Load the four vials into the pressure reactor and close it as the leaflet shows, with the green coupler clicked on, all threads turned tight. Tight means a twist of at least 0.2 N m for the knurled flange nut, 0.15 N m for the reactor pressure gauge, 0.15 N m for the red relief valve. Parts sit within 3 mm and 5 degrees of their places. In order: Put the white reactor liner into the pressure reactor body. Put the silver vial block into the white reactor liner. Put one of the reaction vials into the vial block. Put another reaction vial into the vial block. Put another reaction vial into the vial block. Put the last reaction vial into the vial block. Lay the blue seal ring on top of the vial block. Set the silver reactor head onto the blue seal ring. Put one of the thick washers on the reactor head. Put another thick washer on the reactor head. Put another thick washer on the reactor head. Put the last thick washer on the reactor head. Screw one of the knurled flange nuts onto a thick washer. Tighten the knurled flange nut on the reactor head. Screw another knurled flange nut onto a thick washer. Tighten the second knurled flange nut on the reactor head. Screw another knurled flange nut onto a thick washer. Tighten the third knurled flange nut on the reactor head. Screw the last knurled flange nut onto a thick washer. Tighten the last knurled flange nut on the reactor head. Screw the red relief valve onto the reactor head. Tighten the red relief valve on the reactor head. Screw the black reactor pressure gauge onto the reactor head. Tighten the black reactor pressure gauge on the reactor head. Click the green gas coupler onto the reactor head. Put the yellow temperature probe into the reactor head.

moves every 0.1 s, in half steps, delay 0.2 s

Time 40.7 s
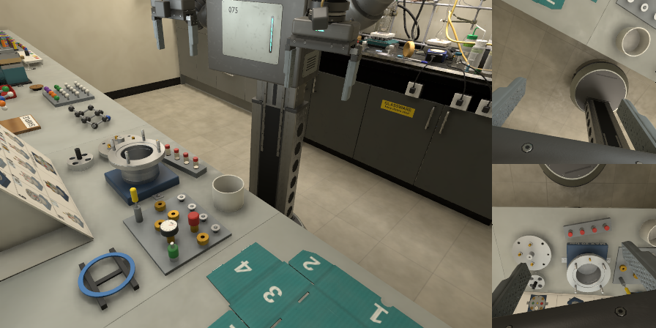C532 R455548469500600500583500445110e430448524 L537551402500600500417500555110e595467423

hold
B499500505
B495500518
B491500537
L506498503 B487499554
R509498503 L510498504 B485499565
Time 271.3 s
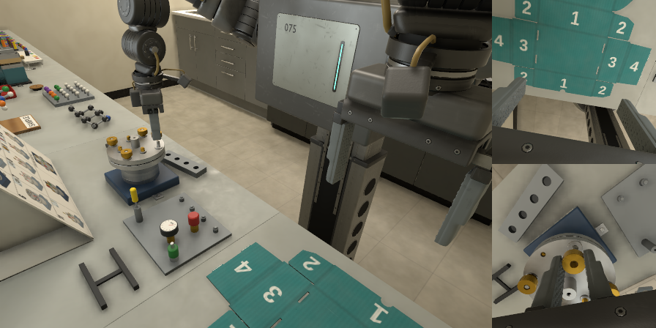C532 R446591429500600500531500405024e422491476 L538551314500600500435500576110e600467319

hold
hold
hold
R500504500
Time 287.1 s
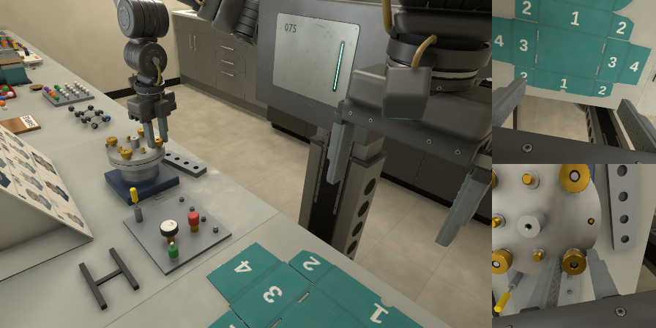C532 R446597429500600500546500589031e420495474 L538550314500600500435500576110e600467319

R500498500500370500500e500500500
R500500500499372499500e500498503
R500500500499372499500
R500500500500370500500
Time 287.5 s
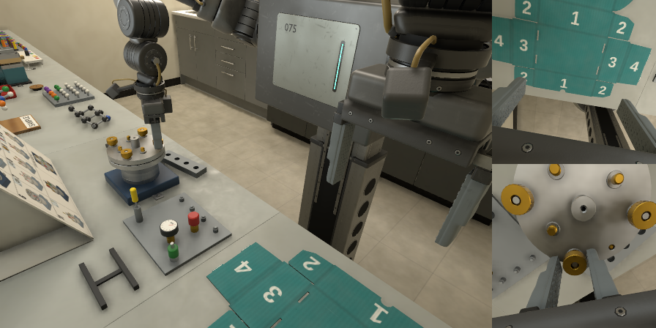C532 R446597429500600500450500586031e420495474 L538550314500600500435500576110e600467319

R501500501499368501500e500500500
R501500501500370500500
R500500500500370500500
R500500500500372500500e500500500
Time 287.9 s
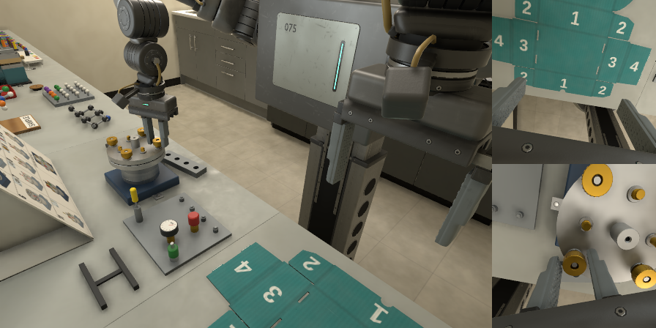C532 R446597429500600500403500525031e420495473 L538550314500600500435500576110e600467319

R500500500499370499500
R500500500500372500500e500498500
R500500500500370500500
R500500500500370500500e501496499
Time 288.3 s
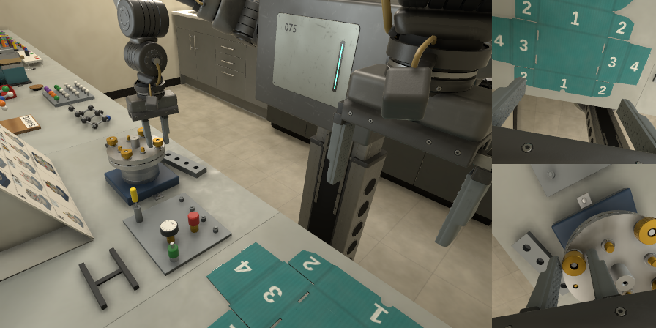C532 R446597429500600500419500441031e420495474 L538551314500600500435500576110e600467319

R500500500500368500500
R500500500500370500500
R500500500500396500500e499500501
R500500500500444500500
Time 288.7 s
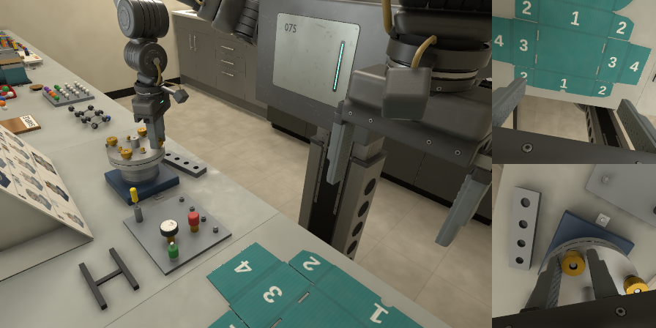C532 R446597429500600500507500400031e420495473 L538551314500600500435500576110e600467319

hold
R500498500500498500500
hold
hold
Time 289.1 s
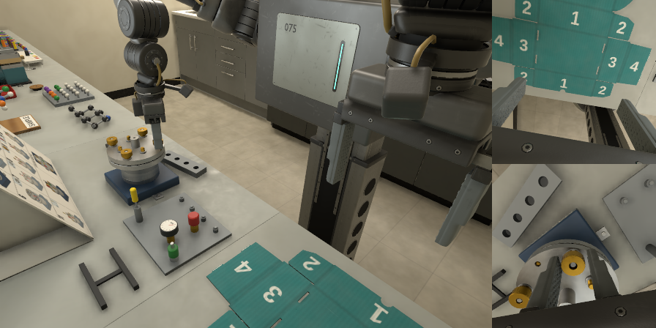C532 R446597429500600500531500405031e420495473 L538550314500600500435500576110e600467319

R501500501500500500469
hold
R500500500
hold
R500500500499510499500
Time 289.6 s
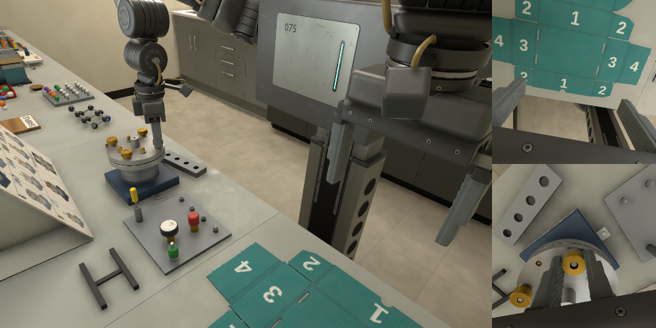C532 R446597429500600500532500405024e420495473 L538550314500600500435500576110e600467319

R500500500499550499500
R500500500500596500500e500498500
R500500500500622500500
R500500500500630500500e501498499
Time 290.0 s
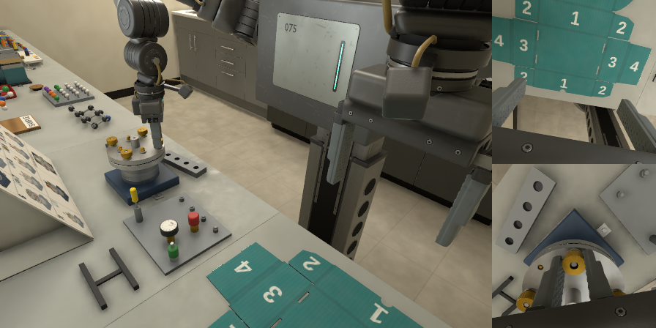C532 R446597429500600500500500400024e420495474 L538550314500600500435500576110e600467319

R500500500500632500500
R500500500500630500500e501498499
R500500500500630500500
R500500500500630500500
